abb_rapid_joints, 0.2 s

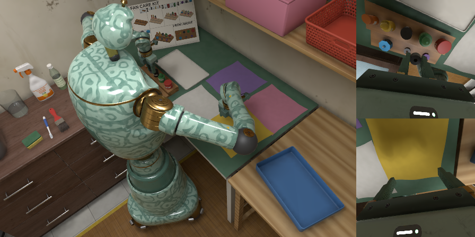R joints 66 54 -84 115 -143 98 -148, 390 -242 122, 0 0 -100, 0 -100 0, 110. L joints 73 77 -97 132 -139 86 -138, 306 317 135, 1 0 -100, 12 -99 0, 27. Torso joints 381. Base. Camera -168 -847 1237, 27 56 -79, 80 -59 -14
T_ROB_R: MoveAbsJ [66.0,54.4,-83.9,115.4,-142.5,97.7,-148.0], vmax, fine, tool0;
T_ROB_R: g_MoveTo 110.0;
T_ROB_L: MoveAbsJ [72.7,76.5,-97.0,132.2,-139.4,86.1,-138.4], vmax, fine, tool0;
T_ROB_L: g_MoveTo 27.0;
Set_torso [381.1];
Set_base [0.0,0.0,0.0];

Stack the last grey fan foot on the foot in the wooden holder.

T_ROB_R: MoveAbsJ [66.0,54.4,-83.9,115.3,-142.6,97.7,-148.1], vmax, fine, tool0;
T_ROB_L: MoveAbsJ [70.4,81.7,-98.3,134.9,-140.9,83.0,-138.7], vmax, fine, tool0;
T_ROB_L: g_MoveTo 23.2;
Set_base [0.2,0.1,0.0];
